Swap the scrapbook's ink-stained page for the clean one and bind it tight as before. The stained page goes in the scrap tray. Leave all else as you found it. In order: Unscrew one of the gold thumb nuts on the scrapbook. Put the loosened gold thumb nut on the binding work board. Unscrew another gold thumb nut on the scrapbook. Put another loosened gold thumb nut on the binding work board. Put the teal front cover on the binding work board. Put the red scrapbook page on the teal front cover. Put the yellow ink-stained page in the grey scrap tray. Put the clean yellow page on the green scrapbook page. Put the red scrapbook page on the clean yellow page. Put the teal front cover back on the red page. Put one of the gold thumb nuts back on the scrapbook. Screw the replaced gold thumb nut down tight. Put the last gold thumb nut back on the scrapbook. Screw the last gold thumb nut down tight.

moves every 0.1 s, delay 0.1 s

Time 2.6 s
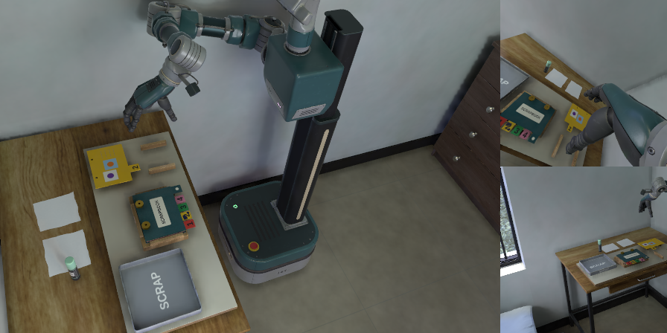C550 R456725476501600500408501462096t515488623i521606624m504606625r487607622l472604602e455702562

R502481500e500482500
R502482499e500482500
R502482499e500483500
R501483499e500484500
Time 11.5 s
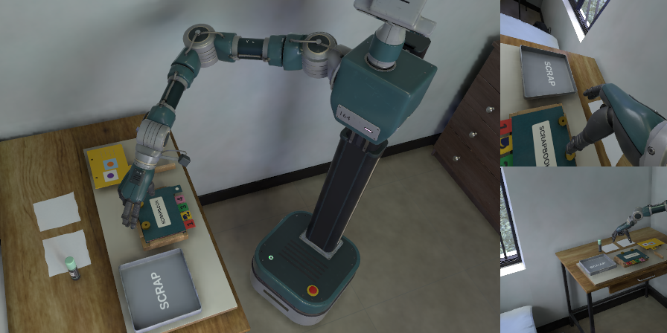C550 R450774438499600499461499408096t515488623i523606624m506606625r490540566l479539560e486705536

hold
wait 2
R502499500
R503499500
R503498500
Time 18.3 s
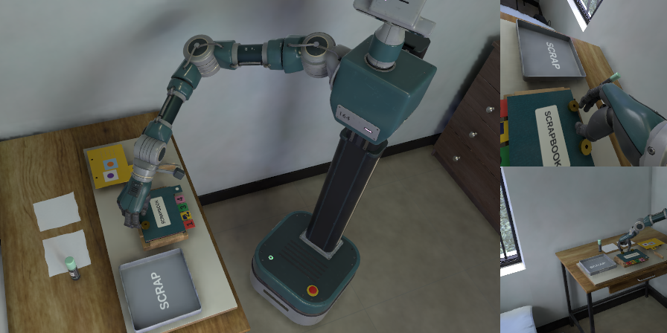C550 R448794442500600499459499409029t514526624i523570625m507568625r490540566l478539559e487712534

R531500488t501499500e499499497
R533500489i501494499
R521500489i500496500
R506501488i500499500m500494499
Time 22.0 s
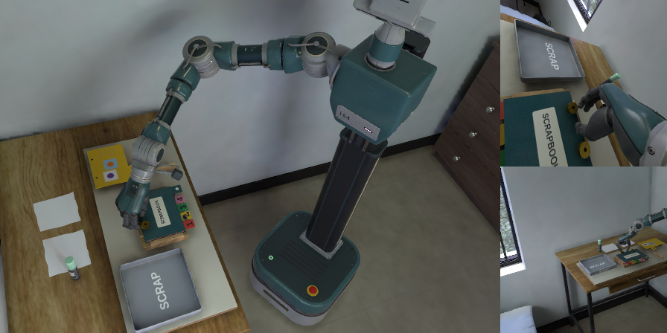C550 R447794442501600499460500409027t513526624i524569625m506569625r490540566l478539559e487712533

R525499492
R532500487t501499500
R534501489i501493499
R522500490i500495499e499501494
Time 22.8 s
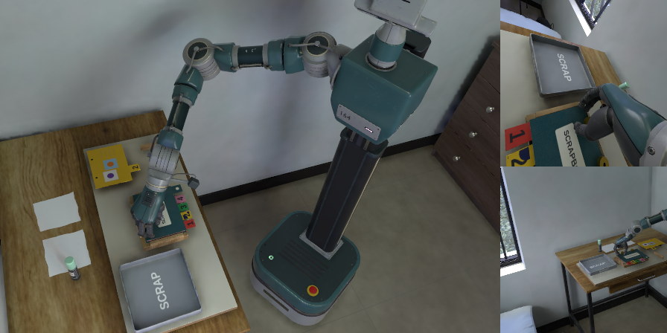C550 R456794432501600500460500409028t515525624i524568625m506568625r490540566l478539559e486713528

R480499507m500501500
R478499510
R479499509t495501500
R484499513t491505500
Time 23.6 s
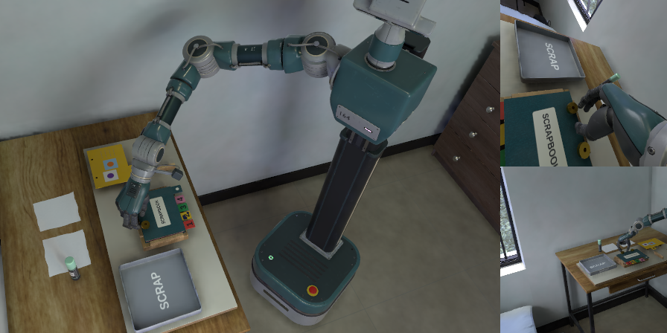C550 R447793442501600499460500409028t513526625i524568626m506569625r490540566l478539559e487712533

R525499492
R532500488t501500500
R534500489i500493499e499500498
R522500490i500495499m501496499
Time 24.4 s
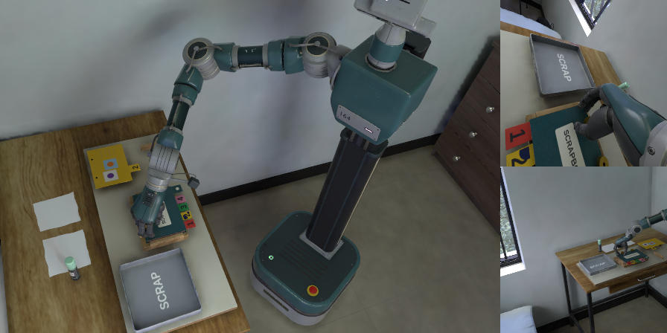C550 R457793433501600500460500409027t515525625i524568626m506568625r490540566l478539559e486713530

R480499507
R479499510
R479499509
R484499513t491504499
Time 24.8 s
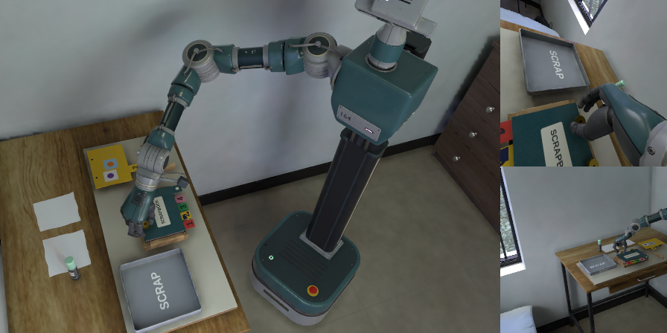C550 R449793434501600500460500409034t522520625i524568625m506568625r490540566l478539559e486713528

R493499518t491508498
R503499519t498503499
R509498515t501500500
R517498502
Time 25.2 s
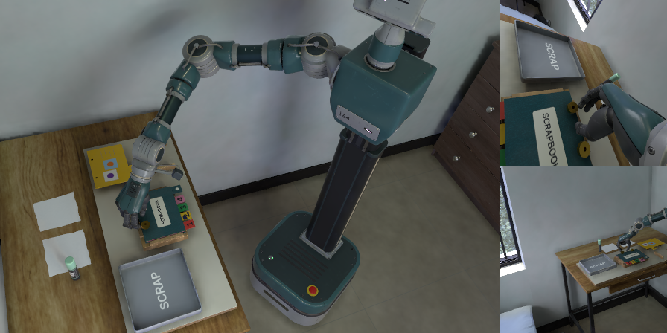C550 R447793442501600499460500409027t513526624i524568625m506568625r490540566l478539559e487712534

R525499492
R532500487
R532501490i500493499
R520502491e499501493
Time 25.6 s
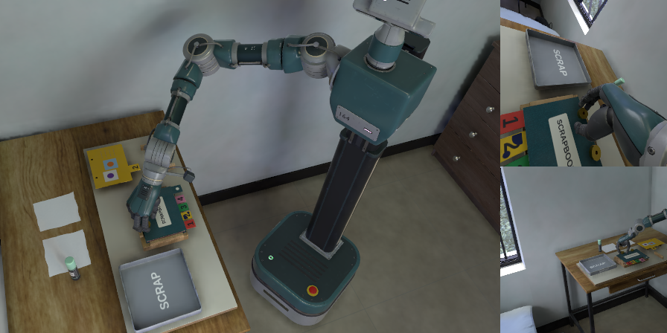C550 R457793437501600499460500409030t515525624i524569625m506572626r490540566l478539559e487712534

R504501488m500495499
R494499484m500499500
R491500485
R486499496
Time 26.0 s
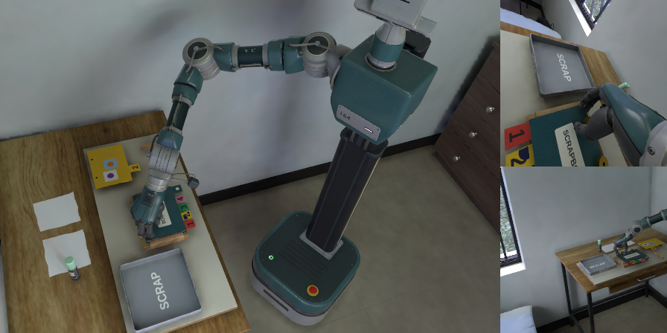C550 R456793433501600500460500409028t515525624i524568625m506568625r490540566l478539559e486713530

R481499507
R478498510
R479499508t497502500
R487499510t497507499
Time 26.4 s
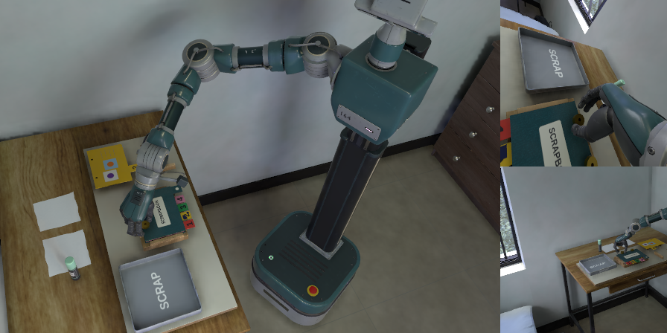C550 R448793435501600500459500409033t516519625i524568625m506568625r490540566l478539559e486713528

R496499516t499506499
R501498514t500502499
Rt501500500
Rt501499500
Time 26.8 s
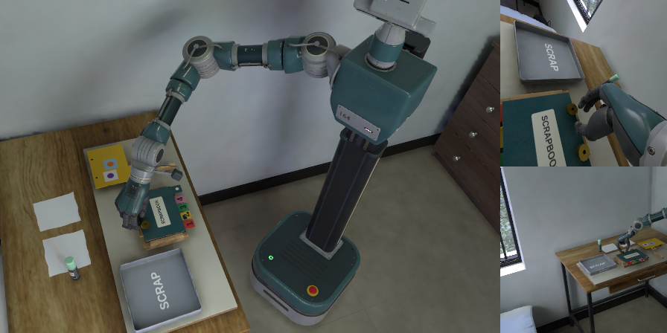C550 R446793440501600499460500409026t514527624i524568625m506568625r490540566l478539559e486712531

hold
R502500501
R503499506
R507499509
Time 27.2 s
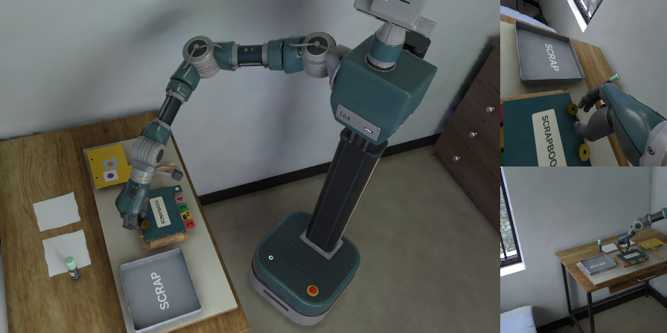C550 R446793440501600500460500409027t515526624i524568625m506568625r490540566l478539559e487712532

R515499501
R524499492
R531499488
R531500491
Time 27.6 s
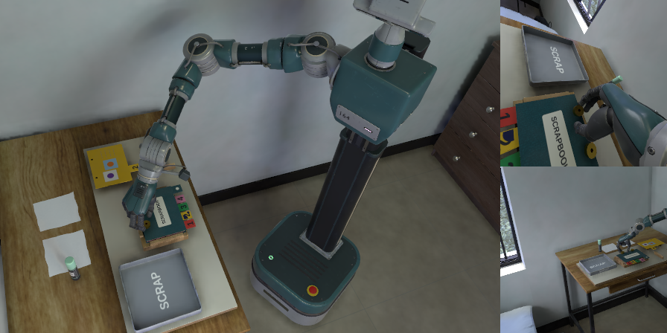C550 R452793439501600499460499409030t515526624i524572626m506569625r490540566l478539559e487712534

R516501492e499500494
R497501492m500496499
R484500496m500499500
R484501503
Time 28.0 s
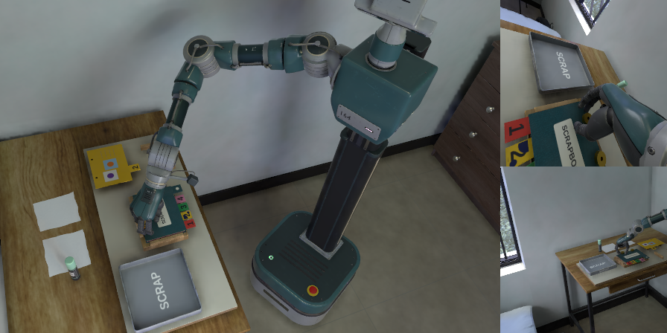C550 R455793436501600500460500409027t515526624i524568625m506568625r490540566l478539559e486712531

R490500505
hold
hold
R502499500
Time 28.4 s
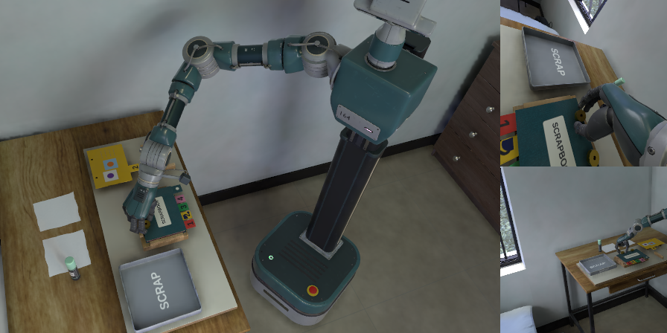C550 R451794437501600500460500409027t515526624i524568625m506568625r490540566l478539559e486712531

Rt500501500i500498500m500498500
Rt500503500i500496500m500495500
R503499501i500496500
Rt500503500i500496500m500495500
Rt500500501i500495500m500495500
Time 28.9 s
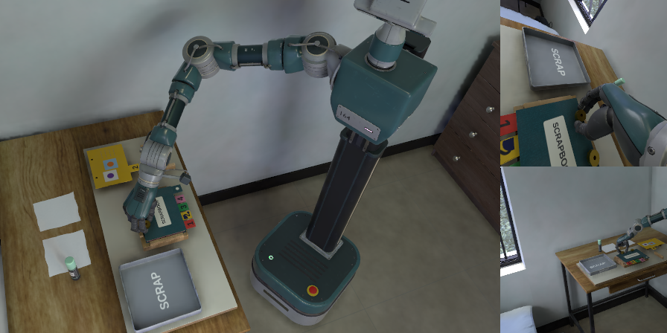C550 R451793437501600500460500409021t515528624i524564625m506564626r490540566l478539559e486712531

Rt500501500i500499500m500499500
Rt500505498i499498499m500498498r500500499l501501499
Rt501509498i499498499m500497498r500500497l501501497
hold
R502498500i500495499m500495499r500500497l501500497
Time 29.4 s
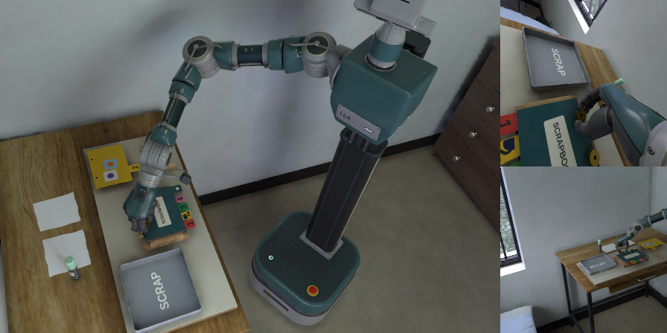C550 R451794437501600500460500409019t515529624i523564625m507563625r490540564l479539557e486712531

R502497500r500500497
R502496500l500500498
R502495500t500507498i499496499r500500497l500500498
R502494500
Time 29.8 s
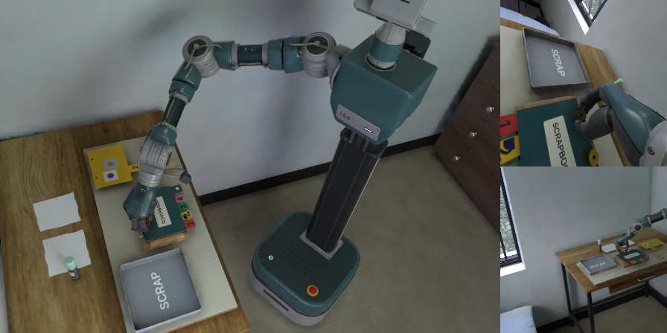C550 R452793437501600500460500409019t516529624i524563625m507563626r490540561l479540555e486712531

R502494500r500501497l500501498
hold
hold
Rr499501498l500501498
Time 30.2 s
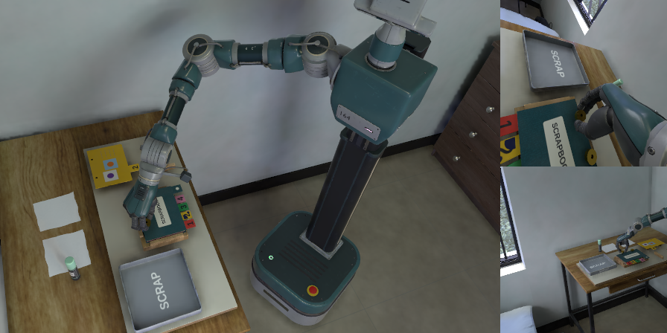C550 R452791437501600500460500409019t515529624i524563625m507563626r490541557l479541552e486711532

hold
R500499500
R494498497r500502499
R485497494
R474499491
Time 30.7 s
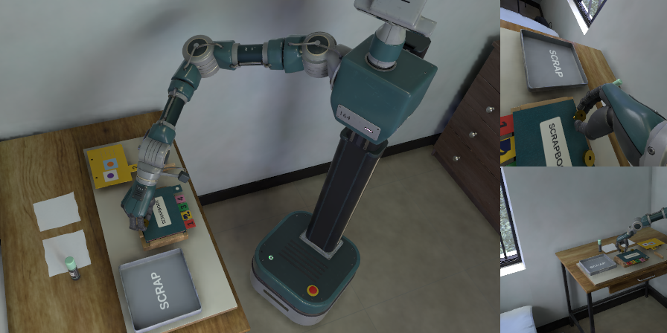C550 R449791436501600500460500408019t515529624i524563625m507563626r490542556l478541551e486711531

R467503489
R471513490
R480523493
R489525497
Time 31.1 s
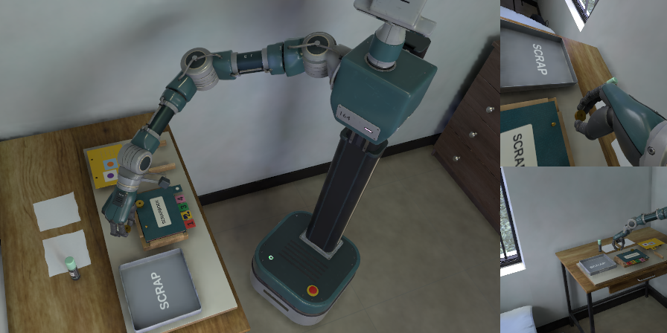C550 R437795432501600499460500408019t515529624i524563625m507563626r490543556l478541551e486715521

R497520499
R501513501
R502507501
R502504500
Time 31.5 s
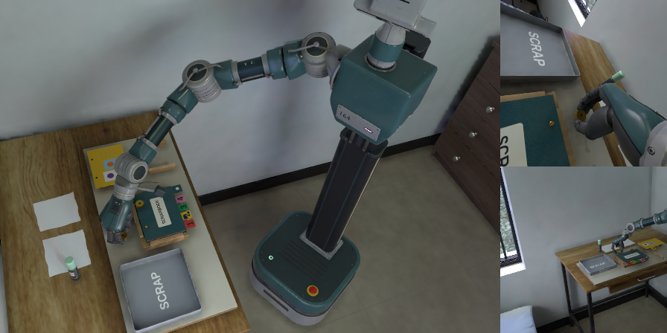C550 R434803432501600499460500409019t515529624i524563625m507563626r490543556l478541551e488721515

R502502499
hold
hold
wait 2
R502500501t500506499i500497499m500497499
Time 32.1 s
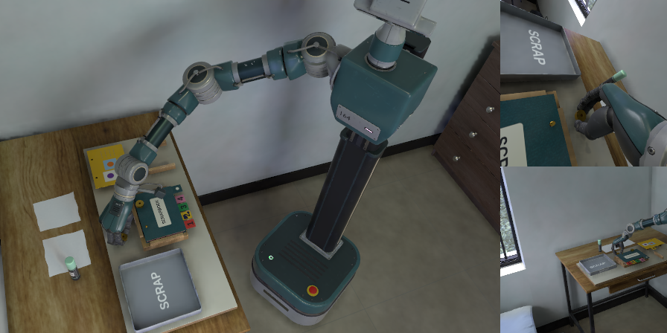C550 R434804431501600499460500409019t515529624i524563625m507562626r490543556l478541551e488722514

Rt500502500i500499500m500499500
R502499501t500499500i500501500m500501500
Rt500499500i500502500m500502500
Rt500498500i500502500m500502500
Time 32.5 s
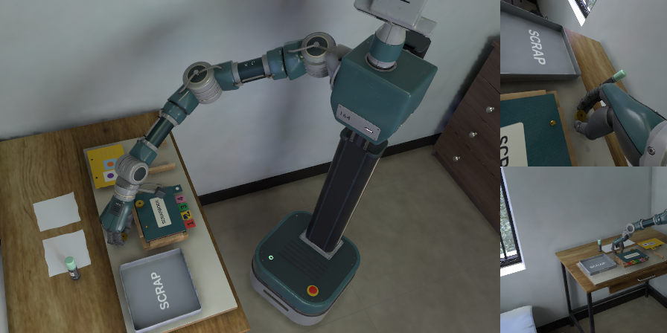C550 R435804432501600499460500409021t515528624i524564626m507563626r490543556l478541551e488722514

Rt500498500i500503500m500503500
Rt500495500i500506500m500507500r500499501l500499501
Rt500496500m500508500r500499502l501498503
Rm500505500r500498506l500498505
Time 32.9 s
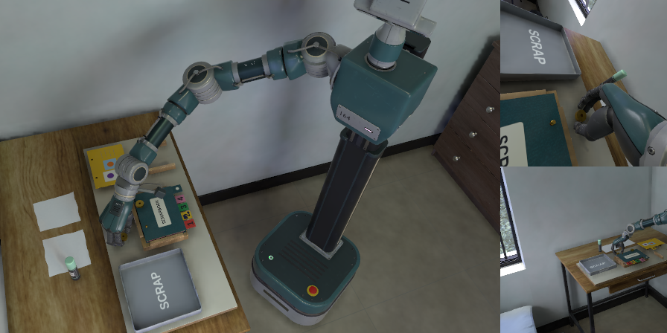C550 R435804432501600499460500409031t515523624i524569625m507570625r490542557l478540552e488722514

Rr500499504
Rr500499506l500500502
Rm500499500r500499505l500501503
R502497500
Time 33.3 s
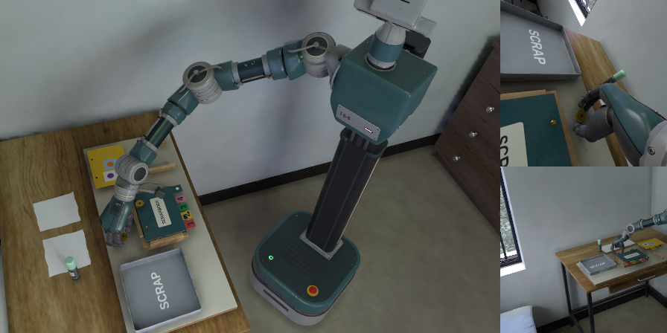C550 R434804432501600499460500409034t515523624i524570625m507572625r490541563l478539556e488722514

R502492500
R501484500r500500501l501500501
R502474500e494485507
R503468503
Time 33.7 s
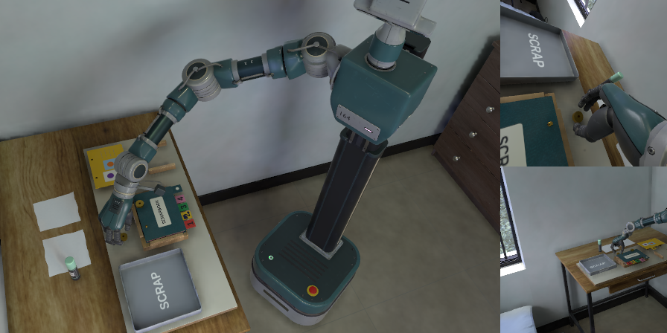C550 R434800431501600499460500409033t515522624i524570625m507571625r490540566l478540558e487720516

R508470516l500499501
R514478531
R517488541
R519496543
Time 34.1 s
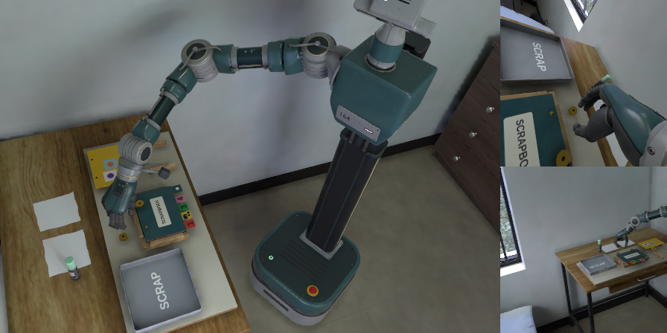C550 R439789443500600499460500409033t515522624i524571625m507571625r490540566l478539559e486711532

R517502537
R513506528
R509509516
R505511507
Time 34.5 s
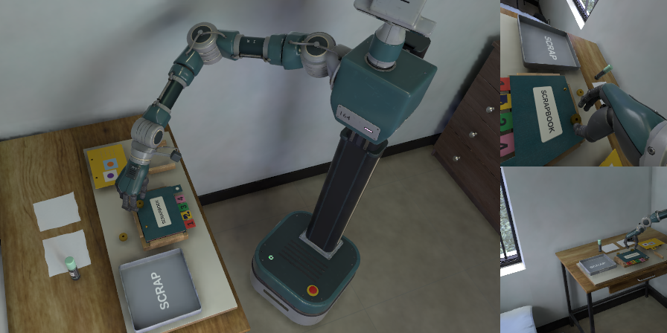C550 R444791455500600499460499409033t515522624i524571625m507571625r490540566l478539559e489708543

R502509502
R501504500
R502500500
hold
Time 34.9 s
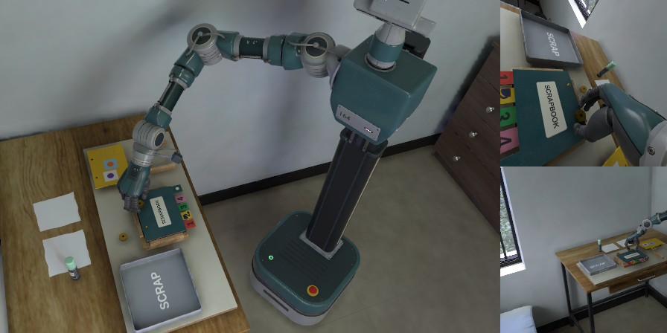C550 R444794456501600499460500409033t515522624i524571625m507571625r490540566l478539559e489709543

hold
hold
R491499504t500502500i499499500m500499500
R483499509t500506499i499497499m499497499r500500499l501500499
R488499513t500501500i500499500m500499500r500501500l501500500
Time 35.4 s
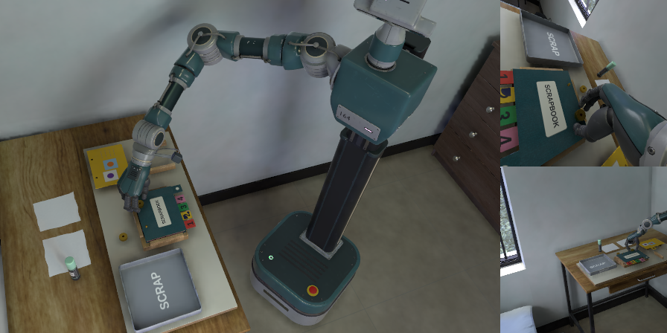C550 R443794456501600499460500409033t515523624i524570625m507570625r490540566l478539559e489709543

R501499512t500505499i500497499m500497499r500500499e501495506
R514498503t500499500i500500501m500500501r500500501l500500501
R524498492t500502500i500499500m500499500r499500500
R533500488t500505499i500496499m500498499r500500498l500501498
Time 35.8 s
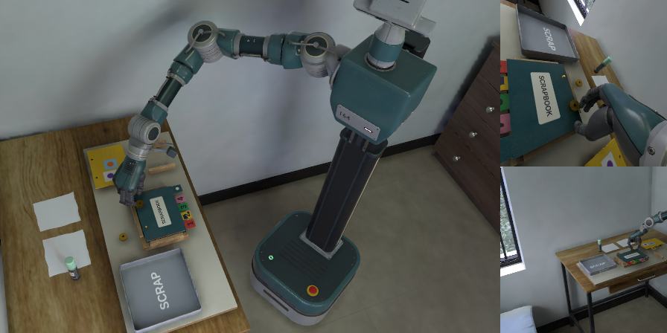C550 R441794460500600499459499409028t515527624i522572626m506568625r490540566l479539559e489707545

R535501489500499499500t500499501i501493499m500501500r499500500l500500501
R522501490m500496499r500500501l500500501
R506501488m500494499r500500501
R495500484i500501500m500498500
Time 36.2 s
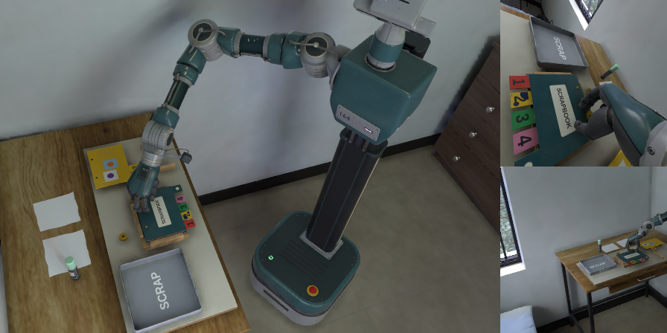C550 R451794455501600499460499409027t515526625i524567625m506569625r490540566l479539560e489708544

R491500485
R485499495m500501500
R481498506
R479498510
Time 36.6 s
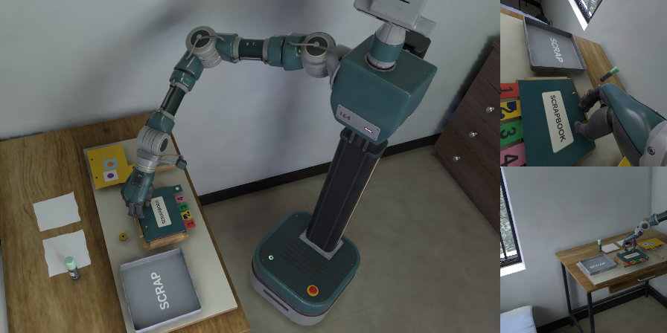C550 R447794450501600499460500408027t515526625i524568625m506568625r490540566l478539560e488710540

R480499509t495500499
R484499513t493504499
R494499517t493508498
R503499519t498503499
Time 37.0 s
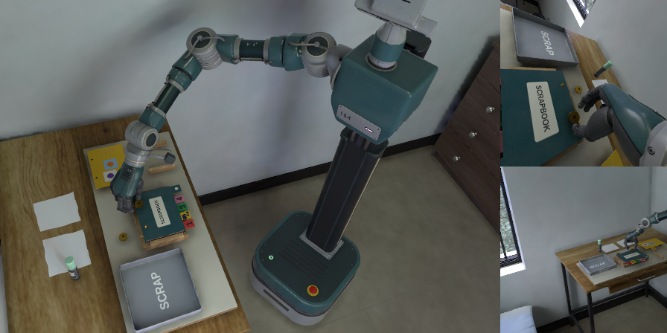C550 R439794455501600499460499408031t516523625i524568625m506568625r490540566l478539560e488711540

R509498514t500501500
R517498502
R525499492e500494503
R532500488
